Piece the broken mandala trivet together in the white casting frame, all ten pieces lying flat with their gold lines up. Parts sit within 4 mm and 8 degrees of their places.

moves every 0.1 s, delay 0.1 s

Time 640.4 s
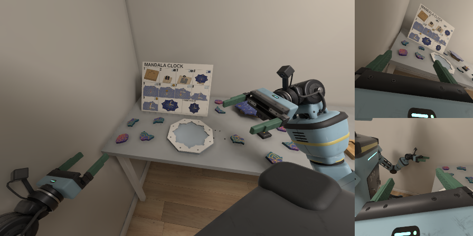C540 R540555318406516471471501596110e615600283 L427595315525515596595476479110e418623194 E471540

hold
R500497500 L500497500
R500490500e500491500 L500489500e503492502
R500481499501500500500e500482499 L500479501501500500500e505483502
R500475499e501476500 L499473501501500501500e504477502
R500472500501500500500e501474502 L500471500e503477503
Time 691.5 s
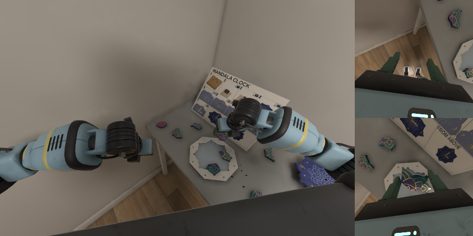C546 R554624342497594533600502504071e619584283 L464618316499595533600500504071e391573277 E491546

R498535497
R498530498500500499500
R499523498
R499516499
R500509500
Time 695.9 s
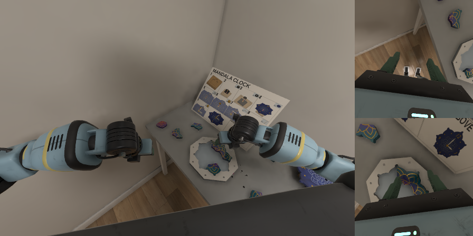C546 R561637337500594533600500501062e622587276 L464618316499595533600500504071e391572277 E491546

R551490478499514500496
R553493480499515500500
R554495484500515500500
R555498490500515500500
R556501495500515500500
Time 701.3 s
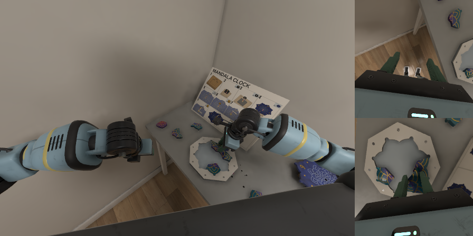C546 R552636332481598511531496595032e623583279 L464618316499595533600500504071e391573277 E491546

R461506517499477508500
R473509513501486505500
R485511509501494502500
R494508504
hold
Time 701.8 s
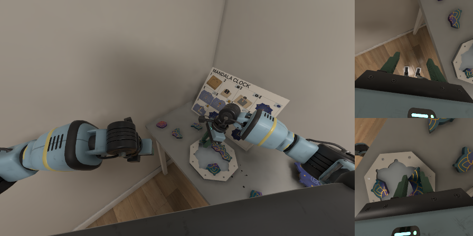C546 R534640340467595498495501600032e608588289 L464618316499595533600500504071e391572277 E491546

hold
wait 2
R500502500500498500500
R500505501
R500505501500498500500
R500504500
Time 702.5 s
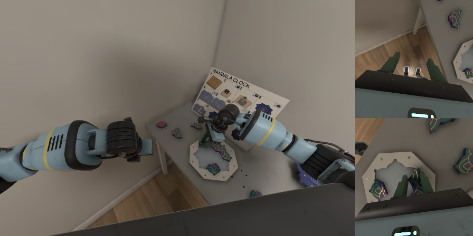C546 R534641340468595498494500600032e608589289 L464618316499595533600500504071e391573277 E491546

R500502500500500500500
hold
R500500500
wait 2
R500501500
R500503500500501500500
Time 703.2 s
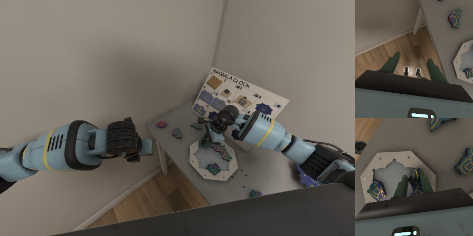C546 R534643340468595497493500600032e607589289 L464618316499595533600500504071e391573277 E491546

R500505500
R501503500
R502502500
R501502500
R500503500
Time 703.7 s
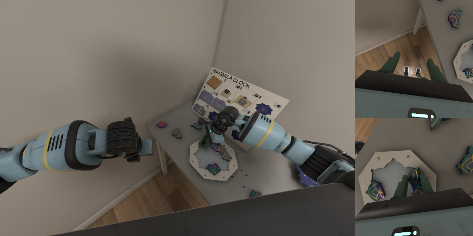C546 R534644340468595498494500600032e608590289 L464618316499595533600500504071e391573277 E491546

R500502501
R500502501
R500502500
R500502500
hold
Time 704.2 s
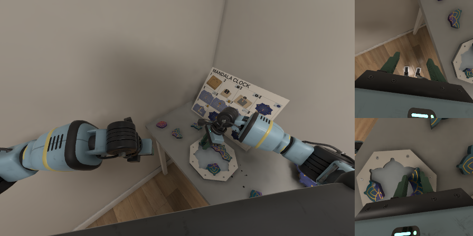C546 R534645340467595498494500600032e607590289 L464618316499595533600500504071e391573277 E491546

hold
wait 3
R500500500500500500515
R500500500500500500506
hold
hold
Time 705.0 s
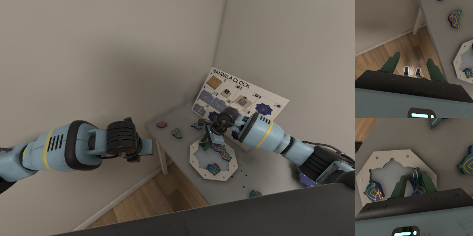C546 R534645340467595498494500600037e607590288 L464618316499595533600500504071e391573277 E491546

R500495501500501500500
R499484501500503499500
R494475505500511497532
R484472512501524494500
R476476517502534493500
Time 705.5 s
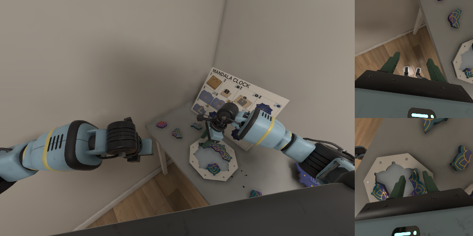C546 R532638342470596502506500600053e607588290 L464618316499595533600500504071e390573277 E491546

R472484520504539494500
R473491520504540496500
R474495519503541500500
R475497519502541503500
R474499519501541504500
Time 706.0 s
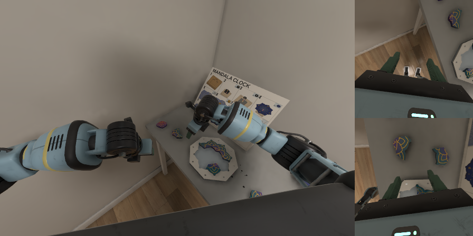C546 R518632352486597522570494571070e591590298 L464618316499595533600500504071e391573277 E491546

R474500519501541504500
R473501519502540503500
R472503519504538502500e457496509
R472505518506534502500e462486512
R477509515506526502500e470486509
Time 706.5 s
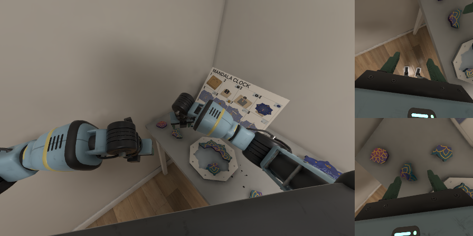C546 R504632363500595531600498506070e569591303 L464618316499595533600500504071e391572277 E491546

R485512511504515501500e480491505
R492513505502506501500e491496503
R497507502501502501500
hold
hold
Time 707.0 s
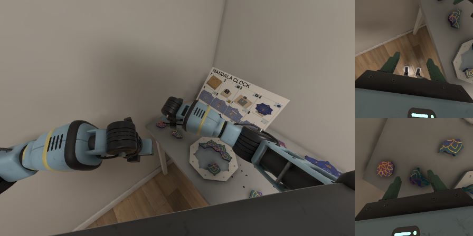C546 R498637367505593535599500485070e560587306 L464618316499595533600500504071e391573277 E491546

hold
hold
R500507499500499500493
R500514498
R500519498500499500500
R500518498
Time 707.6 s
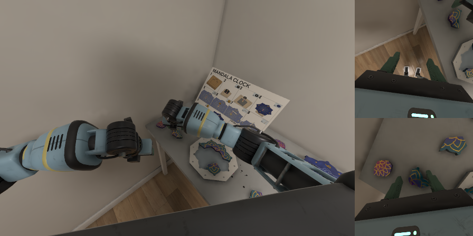C546 R498641366505593535599500486063e560588305 L464618316499595533600500504071e391572277 E491546

R500516499
R500512499
R500507500
hold
R500500500
